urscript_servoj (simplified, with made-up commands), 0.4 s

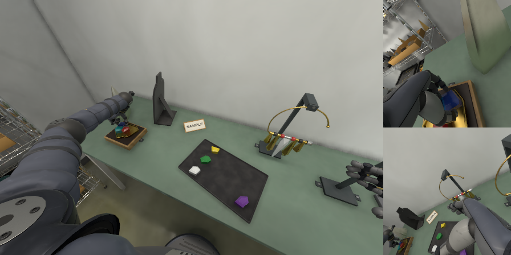R joints -33 45 65 142 -72 64 -115, 334 -279 356, 20 94 -28, 95 -26 -16, 96, tips 15 -12 123, 21 106 124, 4 106 125, -13 107 122, -28 104 102. L joints 66 54 -74 50 45 -85 103, 557 635 67, 1 0 -100, 22 -97 0, 29, tips 15 -17 125, 15 -77 125, 6 -44 74, -10 -40 65, -21 -40 58. Torso joints 834. Base. Camera 128 26 619, 68 22 -70, 31 -95 0
right: servoj([-0.5792, 0.7778, 1.1299, 2.4828, -1.2531, 1.1257, -1.9991])
right: rq_move(0)
right: set_thumb([0.015, -0.012, 0.123])
right: set_index([0.021, 0.106, 0.124])
right: set_middle([0.004, 0.106, 0.125])
right: set_ring([-0.013, 0.107, 0.122])
right: set_little([-0.028, 0.104, 0.102])
left: servoj([1.1578, 0.9438, -1.2837, 0.8666, 0.7812, -1.4875, 1.7925])
left: rq_move(179)
left: set_thumb([0.015, -0.017, 0.125])
left: set_index([0.015, -0.077, 0.125])
left: set_middle([0.006, -0.044, 0.074])
left: set_ring([-0.010, -0.040, 0.065])
left: set_little([-0.021, -0.040, 0.058])
set_torso([0.834])
set_base([0.000, 0.000, 0.0000])

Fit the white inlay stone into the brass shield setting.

right: servoj([-0.5795, 0.7770, 1.1313, 2.4833, -1.2521, 1.1266, -1.9994])
left: servoj([1.1896, 0.9924, -1.2589, 0.9664, 0.7741, -1.5624, 1.7762])
left: set_thumb([0.015, -0.016, 0.125])
left: set_index([0.015, -0.076, 0.125])
left: set_middle([0.006, -0.044, 0.075])
left: set_ring([-0.010, -0.040, 0.066])
left: set_little([-0.021, -0.039, 0.059])
